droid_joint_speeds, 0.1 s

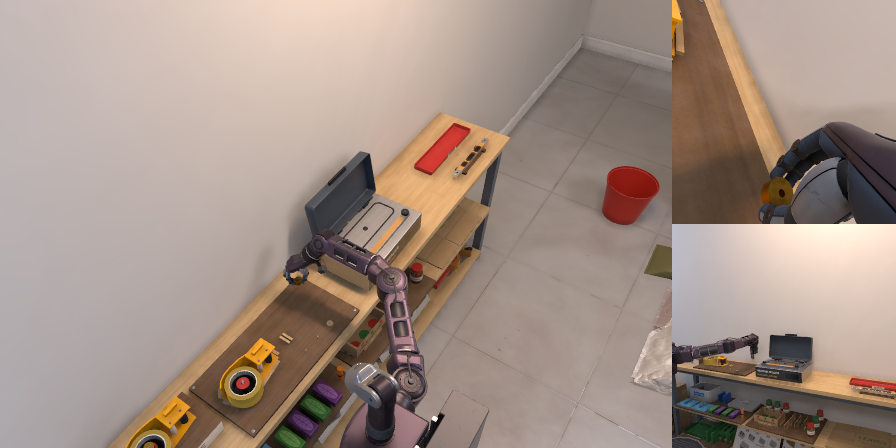R joints 103 57 -104 57 121 -62 -41, 591 -376 868, 0 0 -100, 83 56 0, 20, tips 13 22 104, 19 54 105, 5 55 105, -8 34 51, -18 33 46. Torso joints 490. Base. Camera -246 536 2390, 41 -56 -72, -82 -56 -3

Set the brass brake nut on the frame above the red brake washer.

[0.02, -0.08, 0.22, 0.45, 0.06, -0.31, -0.29, 0.94, 0.001, 0.021, -0.006, -0.001, -0.011, -0.001, 0.000, -0.010, -0.005, 0.001, 0.004, -0.013, 0.000, 0.000, 0.000, 0.000, 0.000, 0.000, 0.00]
